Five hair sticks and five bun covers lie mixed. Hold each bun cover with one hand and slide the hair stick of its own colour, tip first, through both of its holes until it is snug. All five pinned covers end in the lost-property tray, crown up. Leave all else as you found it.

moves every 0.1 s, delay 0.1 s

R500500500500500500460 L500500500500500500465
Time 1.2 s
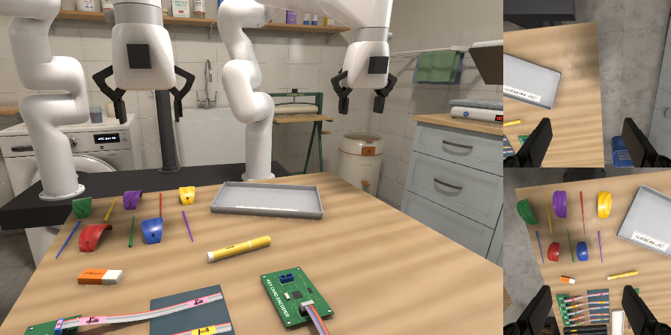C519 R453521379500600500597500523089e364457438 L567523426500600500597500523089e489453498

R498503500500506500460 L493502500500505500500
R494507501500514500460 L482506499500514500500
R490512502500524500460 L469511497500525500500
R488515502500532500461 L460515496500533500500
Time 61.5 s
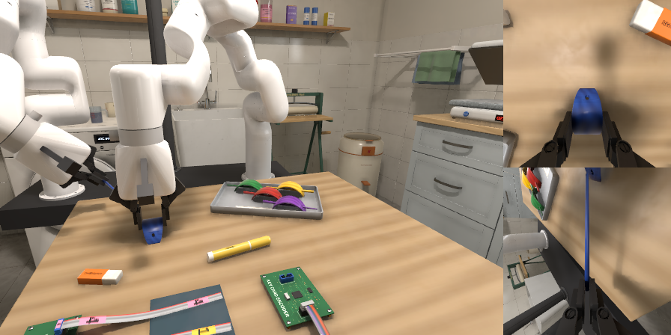C519 R410559401552571547449571451005e344452451 L450570373500600500406500466039e477463465

L500487500500500500490
L500475499499499501490e512492507
L499470497497497506500
L500475497495495510500
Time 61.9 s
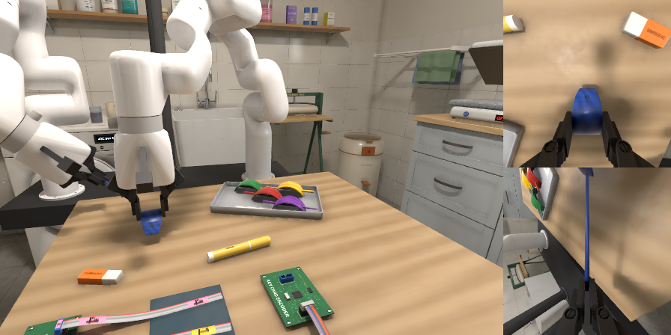C519 R410559401552571547449571451005e344452451 L450562372497600498407497465039e481460468

L501485496492492513500
L500494495491491515500
L500501496491491515500
R501500500 L500500495491491515500
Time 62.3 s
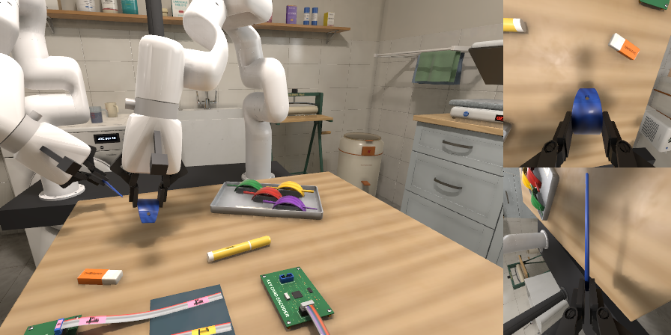C519 R410559401552571547449571451005e344452451 L450558370479597485414474456039e488457472

R505500495 L500499495490492515500
R510500490 L501501495490492516500
R512500488 L501500494491491515500e502498504
R510500490 L501500495491491515500e498500503
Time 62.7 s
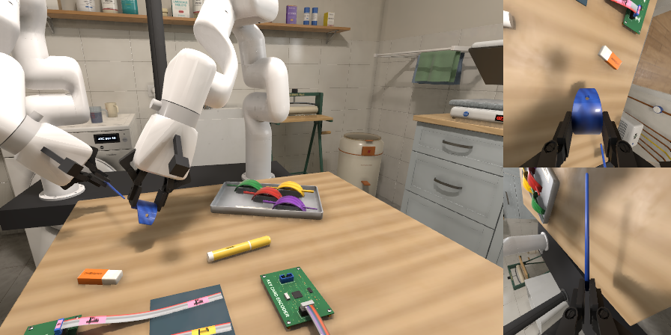C519 R413559398552571547449571451005e346452447 L450557368461587469428450451039e491455475

R506500494 L500500495491491514500e497500502
L502501496492491513500
L500499496493493511500
L500500497495495508500
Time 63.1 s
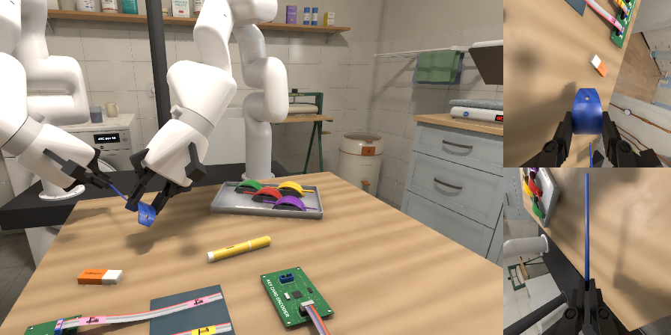C519 R415559396552571547449571451005e348452446 L450557366451574454445433451039e490455475

hold
hold
L499499500500500501500
hold
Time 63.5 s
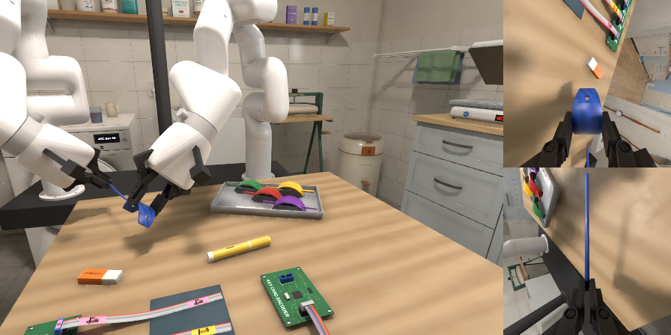C519 R415559396552571547449571451005e348452446 L450557366449571452449430451039e490456475

hold
R504500495
R508501489500499500500
R510501488
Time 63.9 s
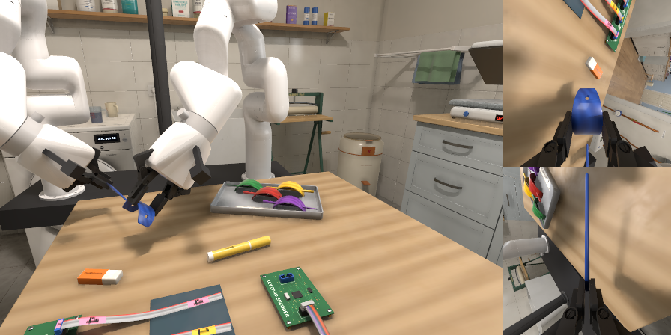C519 R416559394552571547449571451005e349453444 L450557366449571452449429451039e490456475

R509501491 L500500500
R509500491
R510500490
R512500487
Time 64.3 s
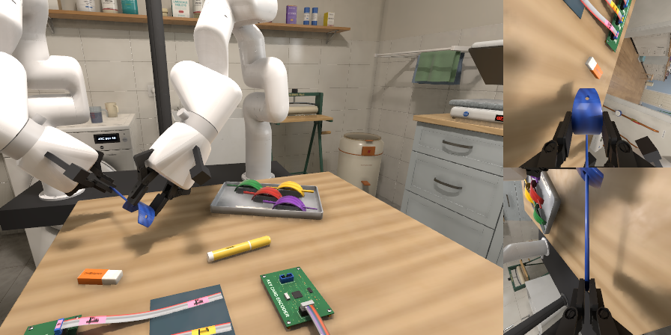C519 R420559390552571548449571451005e353454440 L450557366449571452449429451039e490456475

R515499484
R516499482
R516500483
R515500484e515506489
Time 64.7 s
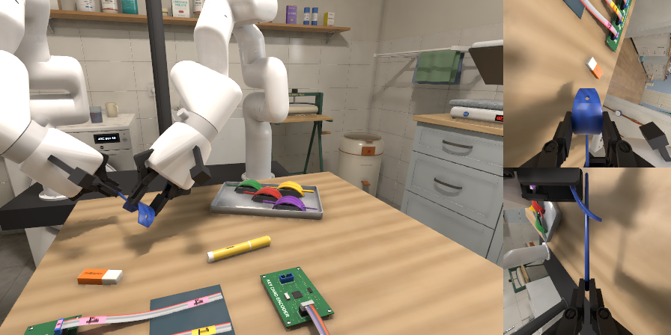C519 R427559383552571548449571451005e358456435 L450557366449571452449429451039e490456475

R513500487
R512500486
R513501485
R514500485
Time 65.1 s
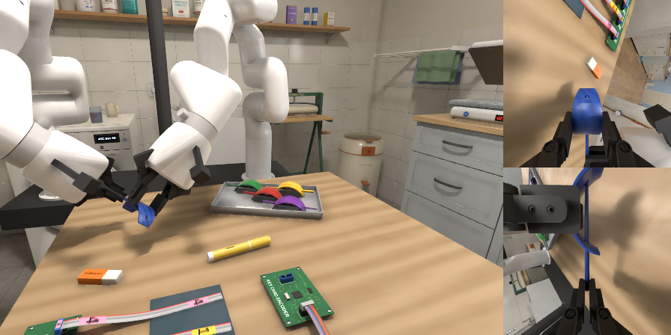C519 R432559377552571548449571451005e363459431 L450557366449571451449429451039e490456475

R513500486
R510500489
R508500492
R505500495
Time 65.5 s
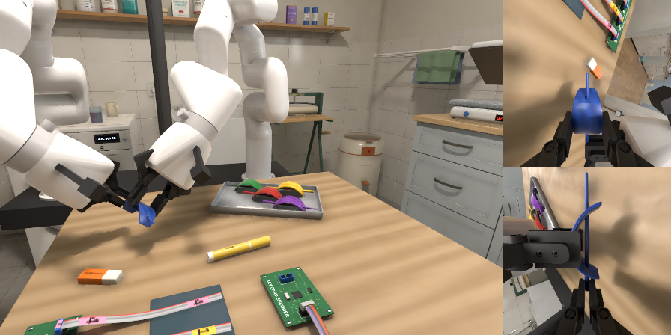C519 R437559373552571548449571451005e366461427 L451557365449571451449429451039e490456475

hold
hold
hold
R496499502
R493499506500501500514
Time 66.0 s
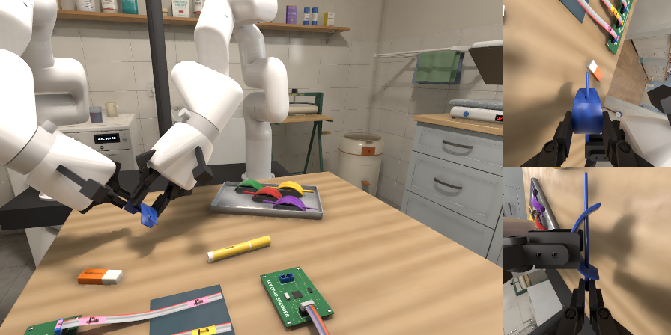C519 R436559373552571548449571451006e366461427 L451557366449571451449429451039e490456475

R494500506
R498501503
hold
R499498499
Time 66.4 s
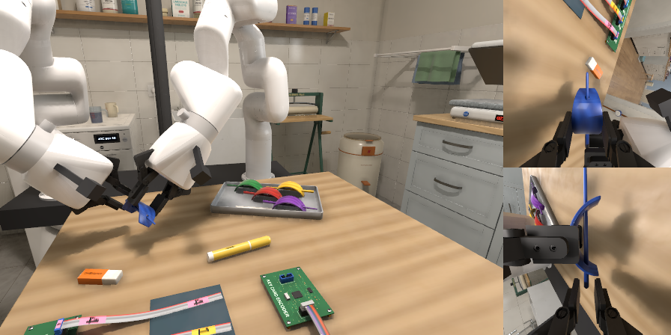C519 R435559374552571548449571451020e365460428 L450557366448571452449429451039e490456475

R491491495499500501500 L502500501500499499500
R483484490497500503500 L504500503501499499500
R478481489493500507500 L507500506503498498500
R479485494490500512500 L512500508505496497500
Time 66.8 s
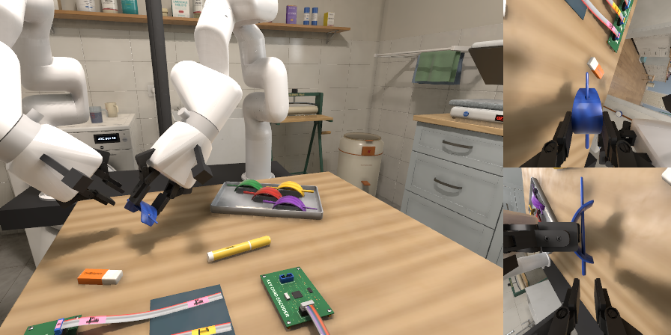C519 R429554371549575545446566448020e362458431 L452557367450573452449431449039e491455476

R481486496488500514500 L516499512507495496500
R481488496487500515500 L520499515509493495500
R482490497486500515500 L524500518511492494500
R482489497486500515500 L526500521512492493500
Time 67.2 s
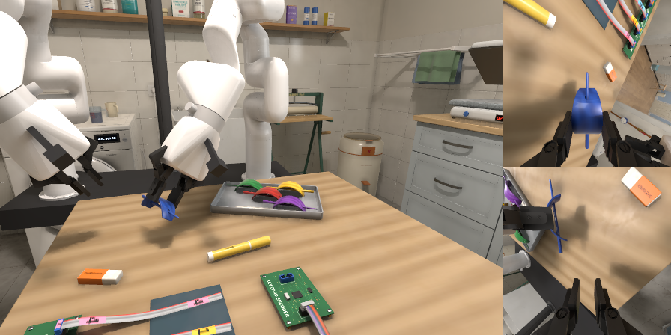C519 R421548369532590529435544438020e355454440 L460557373460581458450442436039e498453481

R482489496487500515500 L529500522513491493500
R481489497487500516500 L530500524514491492500
R482489498487499516500 L531501524514490492500
R484489498488499514500 L531501524514491492500
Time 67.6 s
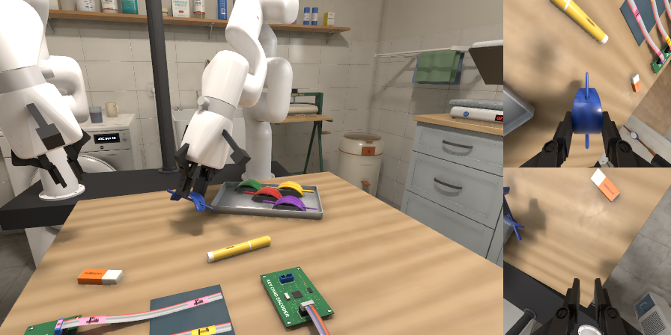C519 R414544368513599512428517432020e349452446 L472557383474592469454460421039e509452488

R486491497490500512500 L532503524514490492500e508500515
R491494499492500509500 L532502524514490491500
R496498500 L529503523514491491500
R498499500498500502500 L527503520513492492500
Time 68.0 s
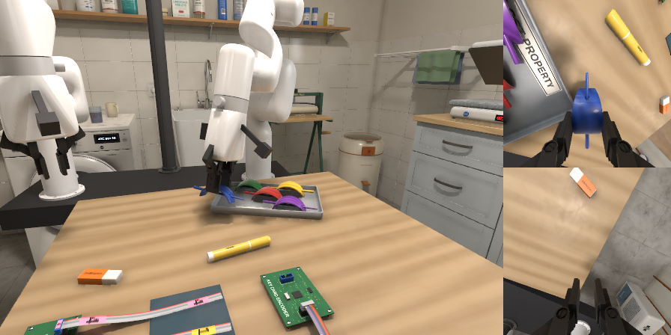C519 R410541367501600500427501431020e347452449 L485558393489598485463481409039e512452494

L523503518512493494500
R500500500 L520502516510493495500
L516501512508495496500
L511501508506497496500
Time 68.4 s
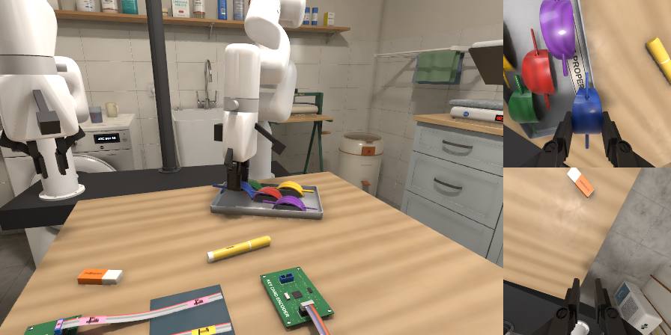C519 R409541367500600500427500431020e347452449 L493559400496600498471497404039e513452495

L506500504503498498500
L502500502501499499500
hold
hold
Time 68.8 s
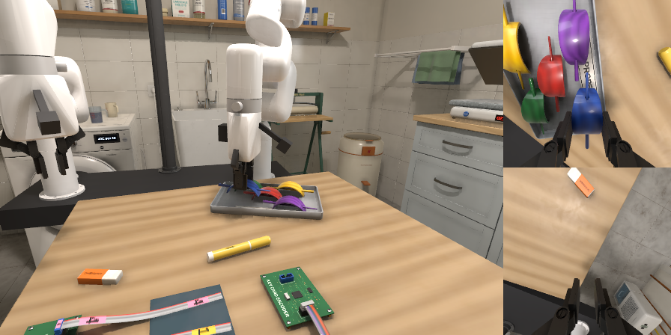C519 R409541367500600500427500431020e347452449 L495559401499600500473500404039e513452495

L499508499
L499515499
L499520500501501499500
L500516499
L499514500
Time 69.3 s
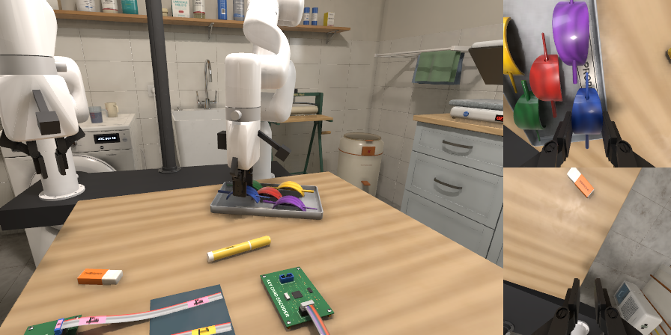C519 R410541367500600500427500431020e347452449 L494565400499600501472501404039e509452490

L500510501
L500505500
L500502500499500500510
L500501500500500500508
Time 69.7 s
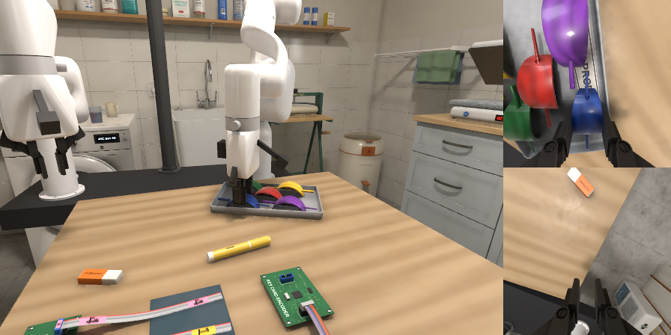C519 R409541367500600500427500431020e347452449 L494569401499600501472501404039e509452489

L500501501500500500500
hold
L500498500
L500490499
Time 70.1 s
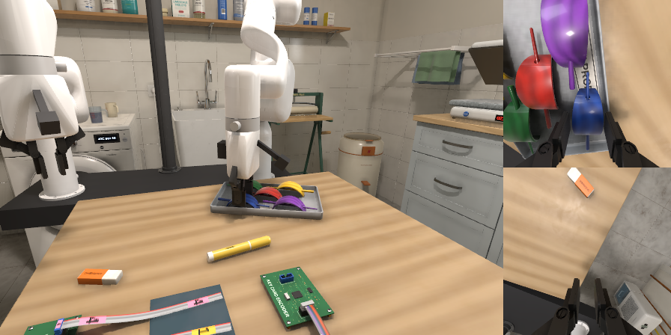C519 R409541367500600500427500431020e347452449 L494569401499600501472501404047e509452489

L500480499
L500469499
L500462500
L500459500
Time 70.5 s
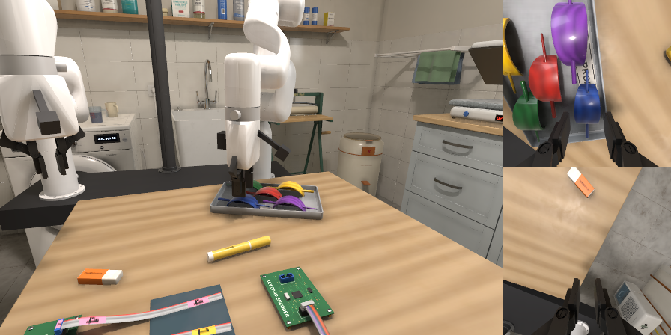C519 R409541367500600500427500431020e347452449 L494560401499600500472500404047e514452495

L500462500e508502515
L500469500e503501511
L500478500
L500489500
